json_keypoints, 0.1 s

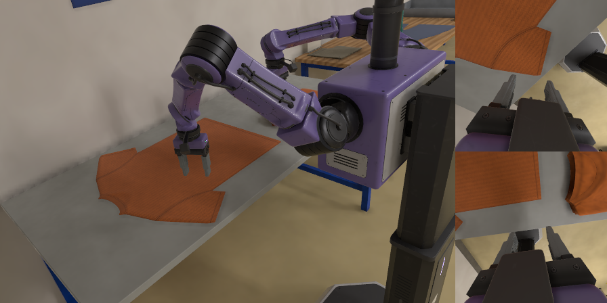R 507 -137 1033, 0 0 -100, 7 -100 0, 61. L 462 321 966, 1 0 -100, -84 -54 -1, 61. Base. Camera -321 838 1557, 67 -55 -50, -69 -71 -13
{"right": {"points": [507.1, -137.4, 1152.7, 504.4, -96.9, 1032.7, 509.7, -177.7, 1032.6]}, "left": {"points": [461.5, 320.6, 1086.5, 428.1, 298.9, 966.3, 496.4, 342.5, 966.7]}, "base": [0.0, 0.0, 0.000]}

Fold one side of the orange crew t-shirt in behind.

{"right": {"points": [532.9, -150.0, 1147.4, 529.9, -110.2, 1027.4, 535.8, -189.5, 1027.4]}, "left": {"points": [453.1, 325.8, 1068.3, 417.2, 310.2, 948.1, 490.4, 341.5, 948.6]}}
